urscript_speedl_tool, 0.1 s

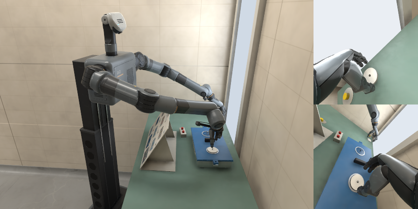R 307 689 1044, 2 100 1, 39 -2 92, 58, tips 16 9 123, 27 83 125, 6 84 124, -13 40 66. L 463 775 1549, 0 100 0, -96 0 27, 68, tips 16 -5 123, 27 -89 124, 6 -89 124, -13 -40 67. Base. Camera 810, 0 40 91, 100 1 0

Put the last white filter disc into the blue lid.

speedl(in_tool([0.000, 0.000, 0.000, 0.00, 0.00, 0.00]), a=5) # right
rq_move(102) # right
set_thumb([0.000, 0.000, 0.000]) # right
set_index([0.000, 0.000, 0.000]) # right
set_middle([0.000, 0.000, 0.000]) # right
set_ring([0.000, 0.000, 0.000]) # right
speedl(in_tool([-0.007, -0.001, 0.046, 0.00, -0.04, 0.00]), a=5) # left
rq_move(75) # left
set_thumb([0.000, 0.000, 0.000]) # left
set_index([0.000, 0.000, 0.000]) # left
set_middle([0.000, 0.000, 0.000]) # left
set_ring([0.000, 0.000, 0.000]) # left
set_base([0.000, 0.000, 0.00])
